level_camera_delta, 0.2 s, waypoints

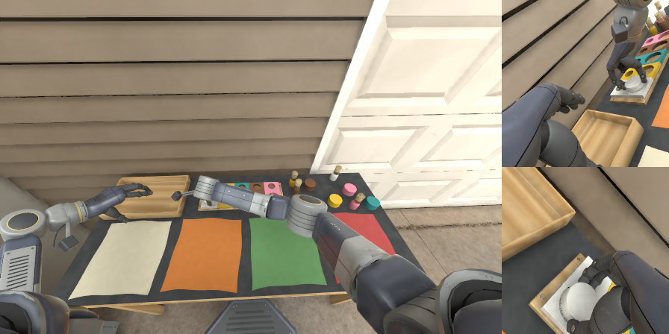R -186 626 421, -1 100 1, -30 -1 96, 48, tips 15 14 125, 24 76 126, 6 77 125, -10 42 56, -22 42 51. L -400 520 313, 26 91 33, -56 42 -72, 96, tips 15 12 123, 21 -106 124, 4 -106 125, -13 -107 122, -28 -104 102. Base. Camera 673, 0 72 70, 100 0 0

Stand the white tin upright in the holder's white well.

R500502500500500500502t500498500i500502500m500502500r500500500l501499500 L500500500 B500500500
